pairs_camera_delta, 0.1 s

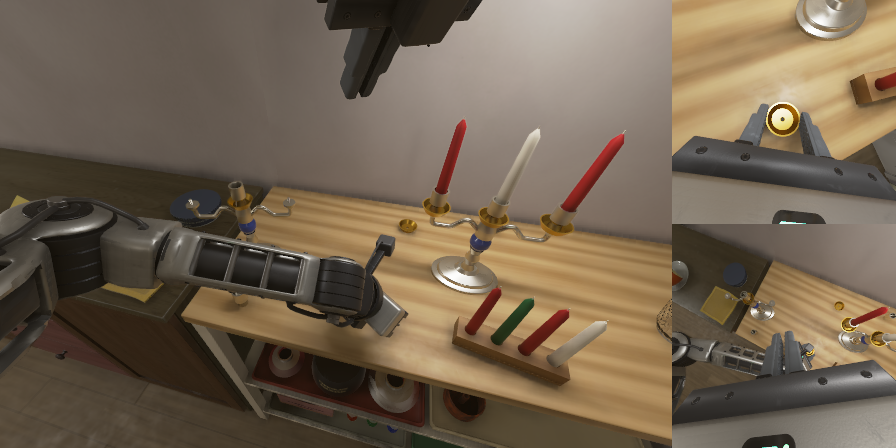R 21 -133 256, -23 27 93, 91 -28 31, 5. L 92 153 507, 43 37 83, 65 51 -56, 43. Base. Head -5 43. Camera 480, 0 -74 -68

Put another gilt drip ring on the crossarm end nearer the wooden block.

R: position x=+0 y=+0 z=+0 grip=+3 | L: position x=-8 y=-23 z=-16 rotation rx=+0.0 ry=-0.1 rz=+0.0 grip=-10 | base forward=+0 left=+0 turn_left=+0.0
